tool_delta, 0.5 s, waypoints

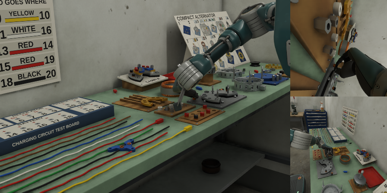R 168 348 1257, 61 53 59, -69 1 72, 1, tips 16 36 124, 16 59 125, 7 45 63, -10 43 56, -22 42 51. Base. Camera 368, -1 27 96, 100 4 0

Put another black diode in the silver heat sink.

R500500500500500500504t500497500i500503500m500499500r500500500l500500500 B500500500
